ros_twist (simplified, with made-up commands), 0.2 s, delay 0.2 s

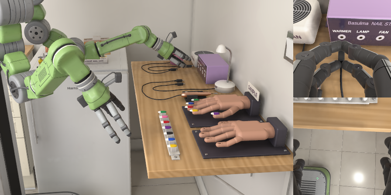R 403 -420 88, 53 8 -85, 7 -100 -5, 126, tips 18 -74 147, 18 74 147, -18 74 147, -18 -74 147. L 738 216 56, 84 -1 -54, -1 -100 0, 0, tips 18 3 145, 18 -5 145, -18 -9 146, -18 6 146. Base. Camera 386 -1358 578, 10 91 -40, 99 -10 0

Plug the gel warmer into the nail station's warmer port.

right_twist: {linear: {x: 0.000, y: 0.000, z: 0.000}, angular: {x: 0.00, y: 0.00, z: 0.00}}
right_gripper: {position: 0.126}
right_thumb: {thumb_x: 0.000, thumb_y: 0.000, thumb_z: 0.000}
right_index: {index_x: 0.000, index_y: 0.000, index_z: 0.000}
right_middle: {middle_x: 0.000, middle_y: 0.000, middle_z: 0.000}
right_ring: {ring_x: 0.000, ring_y: 0.000, ring_z: 0.000}
left_twist: {linear: {x: 0.000, y: 0.000, z: 0.000}, angular: {x: 0.00, y: 0.00, z: 0.00}}
left_gripper: {position: 0.000}
left_thumb: {thumb_x: 0.000, thumb_y: 0.000, thumb_z: 0.000}
left_index: {index_x: 0.000, index_y: 0.000, index_z: 0.000}
left_middle: {middle_x: 0.000, middle_y: 0.000, middle_z: 0.000}
left_ring: {ring_x: 0.000, ring_y: 0.000, ring_z: 0.000}
cmd_vel: {linear: {x: 0.000, y: 0.000}, angular: {z: 0.00}}
